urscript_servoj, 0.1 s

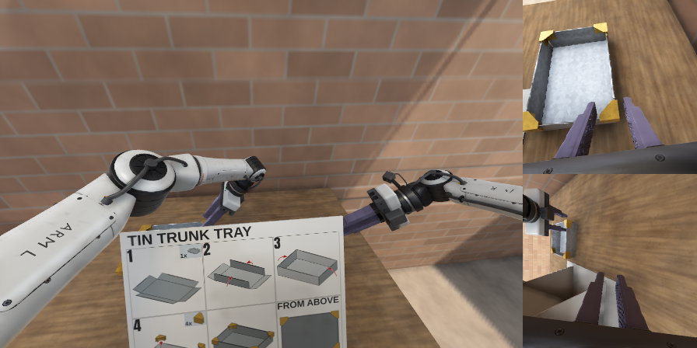R joints 97 39 -123 63 -15 68 -13, 541 -148 115, -12 78 -62, 10 -61 -79, 20. L joints 92 3 -130 42 -84 98 141, 563 272 57, -18 62 -76, 96 28 0, 45. Torso joints 381. Base. Camera 158 14 531, 83 13 -54, 16 -99 0
servoj([1.6850, 0.6766, -2.1402, 1.1008, -0.2606, 1.1953, -0.2207]) # right
rq_move(215) # right
servoj([1.6067, 0.0506, -2.2628, 0.7278, -1.4576, 1.7018, 2.4623]) # left
rq_move(166) # left
set_torso([0.381])
set_base([0.000, 0.000, 0.0000])

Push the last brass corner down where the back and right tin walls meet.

servoj([1.6859, 0.6787, -2.1404, 1.1043, -0.2612, 1.1934, -0.2210]) # right
rq_move(135) # right
servoj([1.6409, 0.0714, -2.2560, 0.7864, -1.4518, 1.7150, 2.4866]) # left
set_base([0.000, 0.000, -0.0001])
